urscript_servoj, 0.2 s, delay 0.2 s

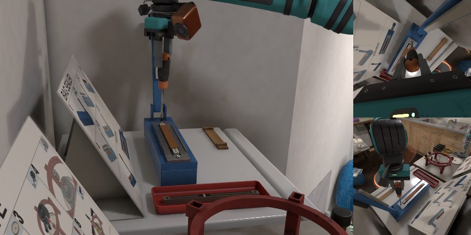R joints 36 14 69 -2 97 -163, 648 -431 250, 0 -4 -100, -80 -60 3, 31. Camera 975 570 429, -33 -89 -31, -94 34 2
servoj([0.6236, 0.2368, 1.1968, -0.0326, 1.6845, -2.8443])
rq_move(183)

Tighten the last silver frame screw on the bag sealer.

servoj([0.6227, 0.2394, 1.1960, -0.0324, 1.6840, -1.8794])
rq_move(205)
